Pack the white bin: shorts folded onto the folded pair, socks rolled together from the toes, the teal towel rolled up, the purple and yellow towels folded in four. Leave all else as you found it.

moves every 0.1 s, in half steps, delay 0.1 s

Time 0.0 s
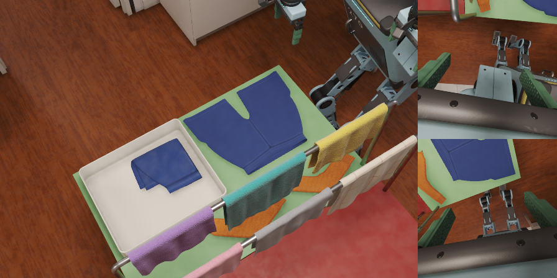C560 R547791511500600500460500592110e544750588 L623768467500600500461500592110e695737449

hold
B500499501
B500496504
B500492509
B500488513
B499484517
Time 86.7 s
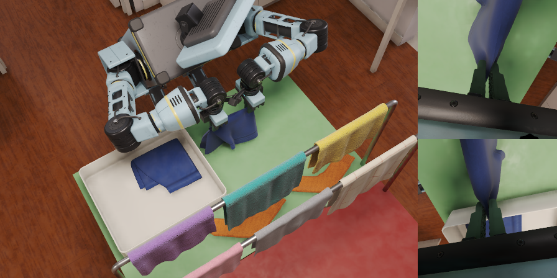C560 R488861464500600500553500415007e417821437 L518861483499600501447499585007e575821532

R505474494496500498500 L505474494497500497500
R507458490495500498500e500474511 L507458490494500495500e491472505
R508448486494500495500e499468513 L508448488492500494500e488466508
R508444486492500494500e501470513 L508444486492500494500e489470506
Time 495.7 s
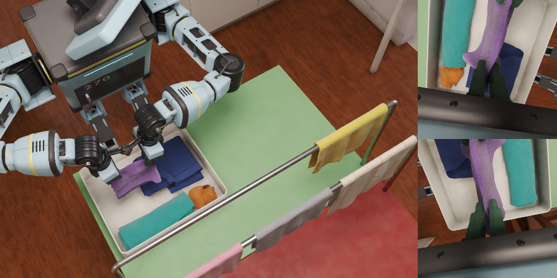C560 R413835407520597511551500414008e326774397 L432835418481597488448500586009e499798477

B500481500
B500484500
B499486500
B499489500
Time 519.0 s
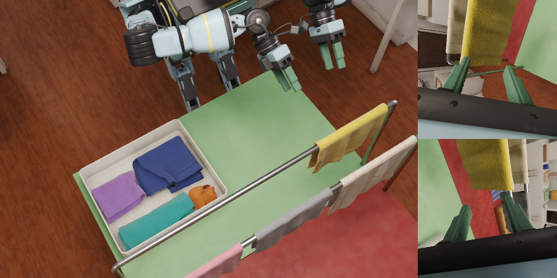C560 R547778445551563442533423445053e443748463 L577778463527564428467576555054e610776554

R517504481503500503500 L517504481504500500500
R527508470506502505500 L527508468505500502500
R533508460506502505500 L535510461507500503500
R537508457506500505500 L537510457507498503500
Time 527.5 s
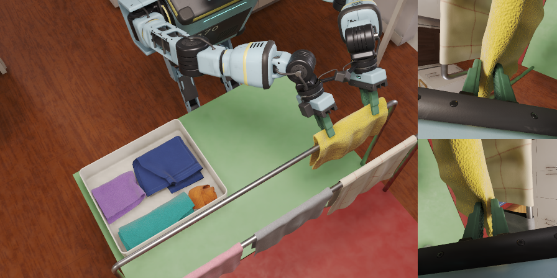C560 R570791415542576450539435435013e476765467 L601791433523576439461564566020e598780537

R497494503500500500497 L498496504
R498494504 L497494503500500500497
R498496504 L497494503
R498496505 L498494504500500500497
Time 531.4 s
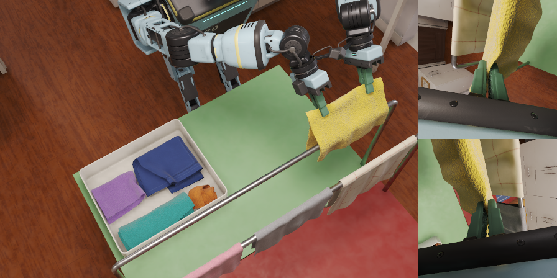C560 R565776424542576450539436434005e470755469 L596776443523576440461564566005e599772540

R481460533 L481460533
R481460533502500501500e485472513 L481460533502500501500
R481460533504500502500e485472515 L481460533e496470514
R480462535504500502500e485476513 L478462534504498502500
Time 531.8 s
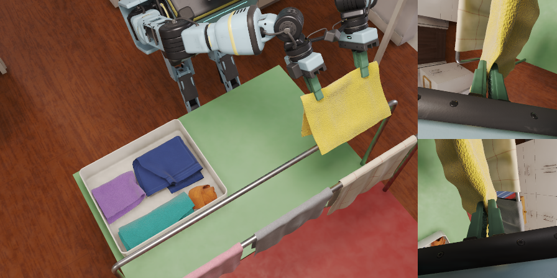C560 R561767431541577451539436434005e466750471 L592767450523577440461564566005e599768543

R478464538 L479464537
R476476539504500502500 L476474539504500502500
R472486542505500504500 L472484542505500504500
R470500543508500506500 L470498543508500506500
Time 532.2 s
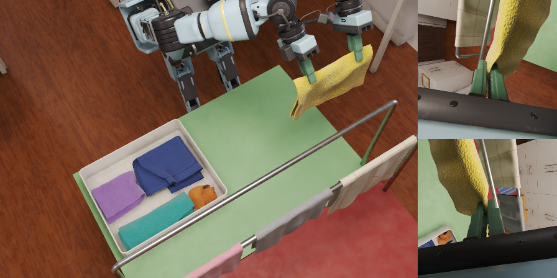C560 R556759439541578452540438432005e462745473 L587759458523578442460562567005e599763546

R468512543510500507500 L468512543510500507500
R463522538510500507500e467494492 L463522538510500507500e510494518
R463532534511500505500e464496488 L461530533511500505500e507490519
R463534529511500505500 L463532529511502505500e506496511
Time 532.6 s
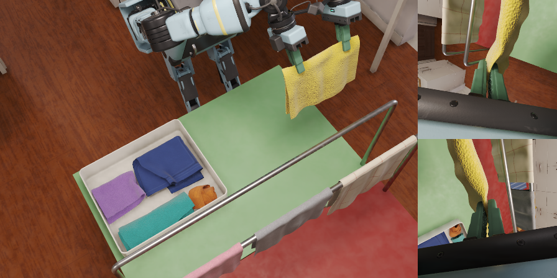C560 R549761449537582457542444429005e455743471 L579761467520582447457556571005e601762549

R463538525514500508500 L463538523512502508500e502496505
R463542519517500510500 L464542517515500511500e498494504
R466548511517500510500 L466546513517500510500e496502494
R468548508517500510500 L465548509517500510500e496510485
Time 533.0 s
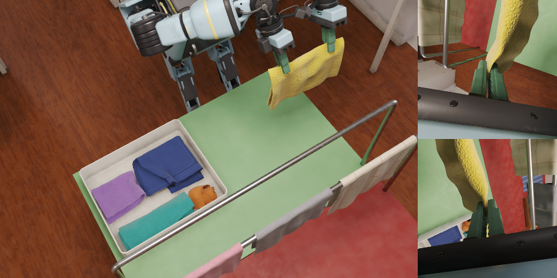C560 R540769454533588465545453424005e448745468 L571770473515588454455547576005e602761551

R469548506517500510500 L468548503516500509500
R470550504516500509500 L471550502516500509500
R471552500514500508500 L471552500514500508500
R472550498512500508500 L472550498512500508500
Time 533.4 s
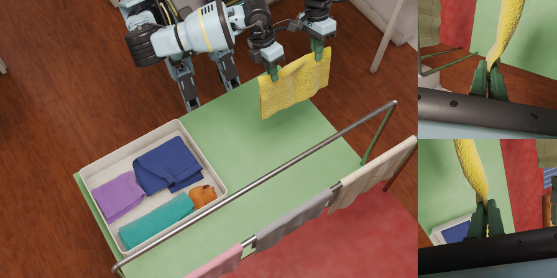C560 R533780456527593476548466419005e444749463 L564780474509593465452534581005e601764547

R473550497512500508500 L473550497512500508500
R474548495512500508500 L474548495512500508500
R480538495510500507500e485516489 L478540495510500507500
R486528498506500505500e490510493 L486528496506500505500
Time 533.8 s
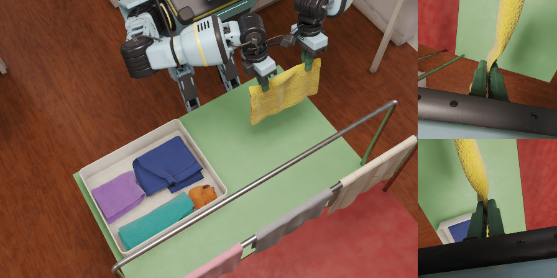C560 R527791455522596485549476416005e440755458 L558792473504596474450524583005e600769543

R493514501504500502500e495504498 L494514499
hold
R500498500
hold
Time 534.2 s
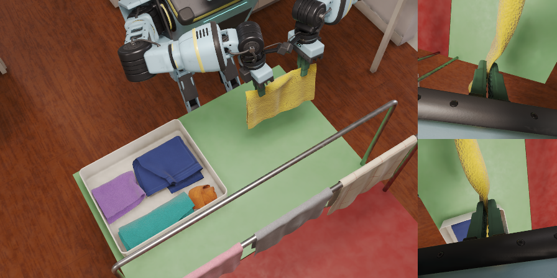C560 R525795455520597488550479416005e438757457 L556795473502597477450521584005e599771541

hold
hold
R500500500
hold
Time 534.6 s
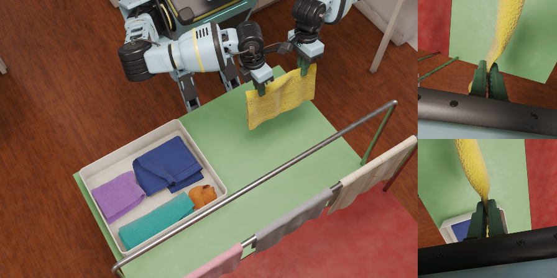C560 R525795454520597488550479416005e438756457 L556795473502597477450521584005e599771541

hold
hold
hold
hold
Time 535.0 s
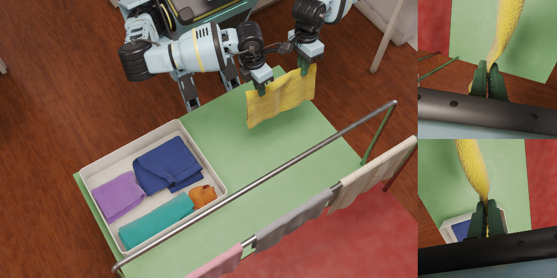C560 R525795454520597488550479416005e438757457 L556795473502597477450521584005e599771541

hold
hold
hold
hold
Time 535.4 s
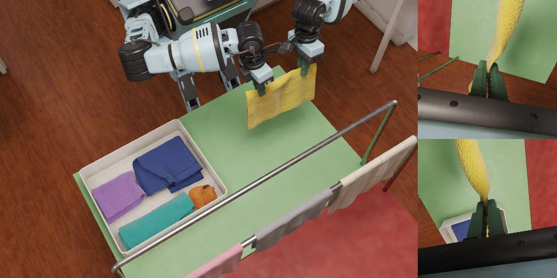C560 R525795454520597488550479416005e438757457 L556795473502597477450521584005e599771541

hold
hold
R492512499502504501500 L496510494502504501500
R485524495502508501500 L491524485502510501500
R477536492502514501500 L487538475503516499500e490516482
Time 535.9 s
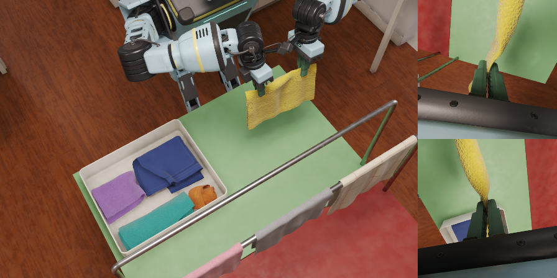C560 R525796454520597488548480415005e438757457 L556796472501597477451521585005e599772541

R473546492504518502500 L483546468504518500500e487520479
R470552493504520502500 L482550468504520502500e486524476
R469554495504522502500 L483554468504522502500
R471552496504522502500 L485550469504522502500
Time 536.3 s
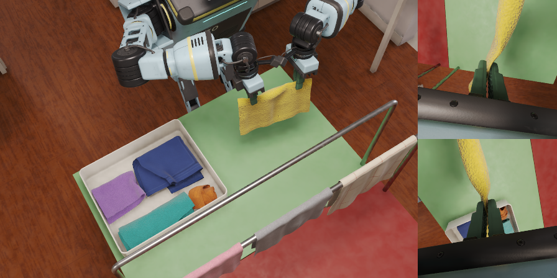C560 R519805453517598487538482409005e433760455 L552806466498598480462518591005e597776536

R473550497504522502500 L484550471502522501500
R475554497503522503500 L484554471502522501500
R480554500504524502500e489512495 L486554472504524502500
R486554502504524502500 L490554474504524502500
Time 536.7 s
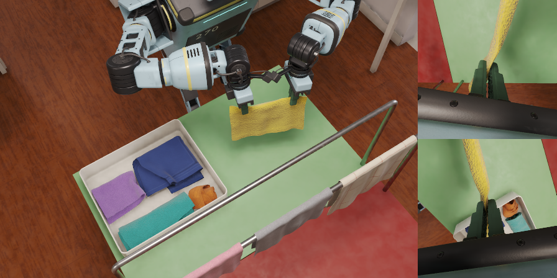C560 R513817452514598487522485404005e428765453 L549817459494598483478516596005e593783531

R489554504504524502500 L489556475504524502500
R493556506502522501500 L489558475503522499500
R495554506503520499500 L492556474503520499500
R495556506503520499500 L491556476503520499500
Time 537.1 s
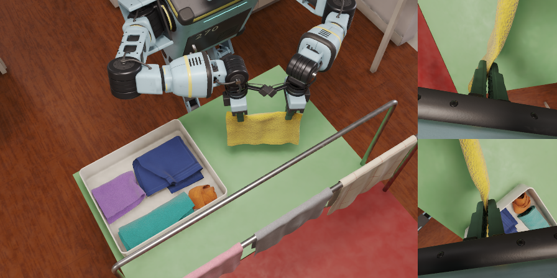C560 R511829453511599488505487401005e428769451 L547830453490599487495513599005e589790526

R498556505503520499500e507516494 L493556477503520499500e475522482
R497556507503520499500 L493556477503522499500e474522484
R494556508503522499500 L496556480502522501500e476526485
R493560510502522501500 L497560488502522501500
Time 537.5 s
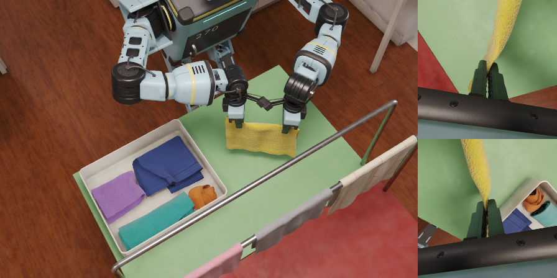C560 R510842454509599488490489401005e429773450 L545842448489599491511510599005e583796522

R494556513500520500500 L498556495500520500500
R499554522497512501500 L501556512497512501500
R504548530495504502500 L507548527495504502500
R511542540493502501500 L513542539493500501500
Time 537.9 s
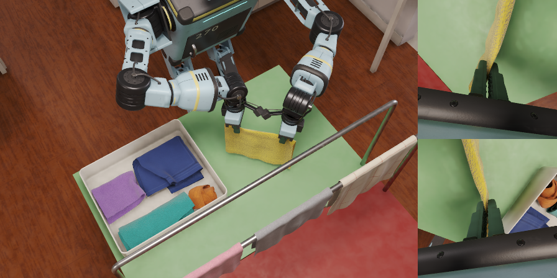C560 R509855457507599488476490403005e432778448 L544855447487599493525510596005e582803522

R512538542492500503500 L513538545493500501500
R512538542492500503500 L512538547493500501500
R512538541493500501500e550510505 L513538545493500501500e546518540
R511540540493500501500 L512540542492500503500e543518541
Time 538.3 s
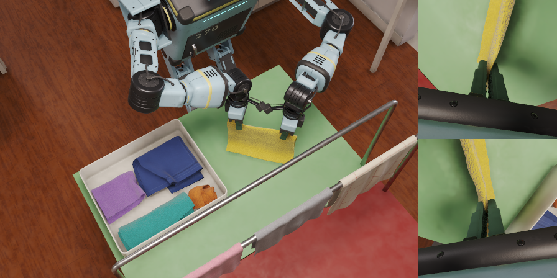C560 R512864467506598482476484404005e441782448 L547864456486598487524516596005e593809530

R509542539490500502500 L510542542492502503500
R509544539490500502500 L510544542492502503500
R511542538490500502500 L511542540490500502500
R511542538490500502500 L512542542490500502500
